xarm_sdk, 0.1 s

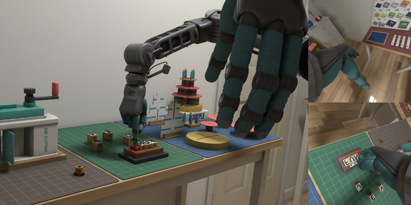R 520 -259 77, -14 -42 -89, 31 84 -45, 0, tips 33 78 95, 29 112 121, 6 40 64, -10 38 59. L 445 454 310, 23 -22 -95, -2 -97 23, 96, tips 15 12 123, 21 -106 124, 4 -106 125, -13 -107 122. Base. Camera 529 813 362, -5 -98 -18, -100 3 7
right.set_servo_cartesian([519.6, -259.0, 76.8, -153.4, 0.6, 159.9])
right.set_gripper_position(0)
right.move_thumb(33.1, 78.3, 94.7)
right.move_index(29.3, 111.6, 120.9)
right.move_middle(5.8, 40.4, 63.9)
right.move_ring(-9.8, 37.7, 58.7)
left.set_servo_cartesian([444.9, 454.3, 310.0, 166.6, -13.4, 2.1])
left.set_gripper_position(850)
left.move_thumb(15.0, 12.0, 123.1)
left.move_index(21.1, -105.6, 124.2)
left.move_middle(4.0, -106.2, 125.3)
left.move_ring(-12.6, -106.9, 121.5)
base.move(0.0, 0.0, 0.0)

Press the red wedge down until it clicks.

right.set_servo_cartesian([511.8, -264.5, 58.8, -148.6, 0.6, 159.7])
right.move_thumb(33.0, 78.8, 94.5)
right.move_index(27.3, 111.5, 121.0)
right.move_middle(5.8, 39.8, 64.4)
right.move_ring(-9.6, 37.2, 59.2)
left.set_servo_cartesian([442.6, 455.3, 310.0, 166.7, -13.3, 2.1])
base.move(0.1, 0.1, 0.0)
